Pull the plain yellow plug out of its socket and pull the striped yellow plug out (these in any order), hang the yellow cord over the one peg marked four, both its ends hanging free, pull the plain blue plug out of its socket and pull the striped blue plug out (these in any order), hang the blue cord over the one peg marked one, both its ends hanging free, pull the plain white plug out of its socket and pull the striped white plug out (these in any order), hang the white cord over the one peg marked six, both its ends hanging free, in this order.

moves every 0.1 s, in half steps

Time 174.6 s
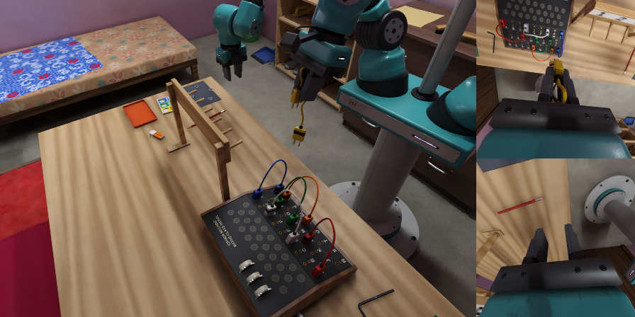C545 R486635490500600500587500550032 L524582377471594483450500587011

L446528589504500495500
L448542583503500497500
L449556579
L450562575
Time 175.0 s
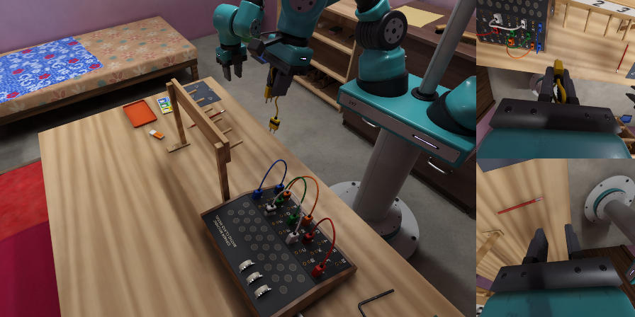C545 R486635490500600500587500550032 L513592395473595485450500587011

L452566574
L452566574
L452568574
L452568574
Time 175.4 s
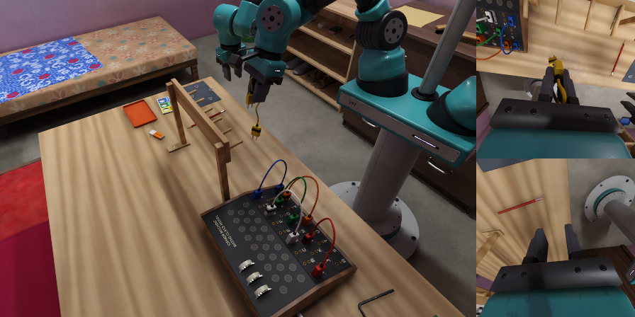C545 R486635490500600500587500550032 L502607411473595485450500587011

L453566572
L453566572
L453570572
L459572565500500500500
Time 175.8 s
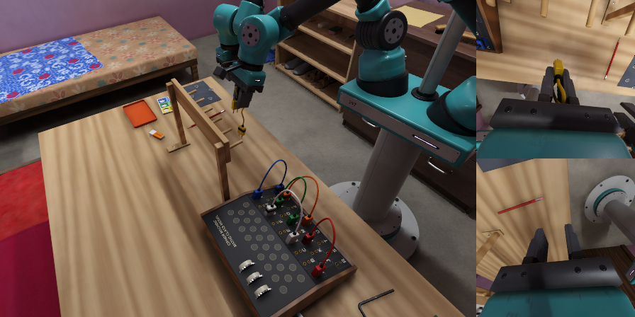C545 R486635490500600500587500550032 L491622427473595485450500587011

L466584553
L477594537
L492598514498500499500
L506596493493500496500
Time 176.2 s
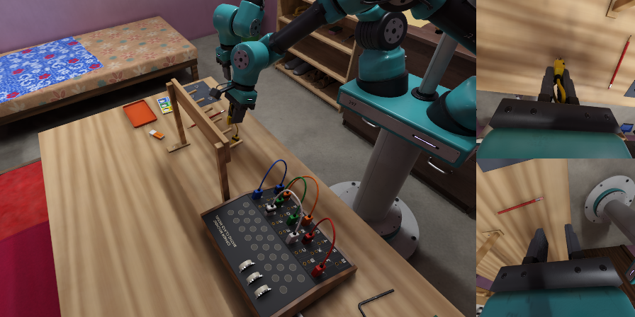C545 R486635490500600500587500550032 L487642433474595483450502587011

L523580463484500491500
L536560438475500487500
L545540423471500484500
L549532422469500483500
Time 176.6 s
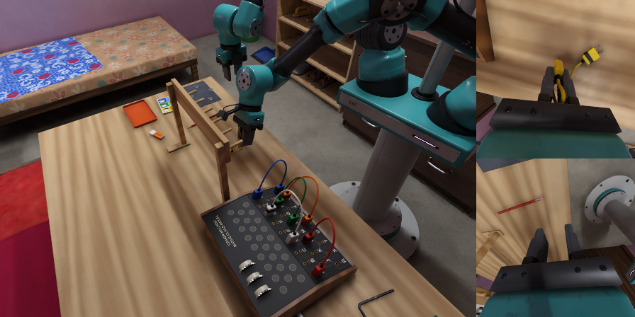C545 R486635490500600500587500550032 L495655419484593466451523584011

L548528420469500483500
L545526423473500484500
L536526438480500488500
L531528449488500492500
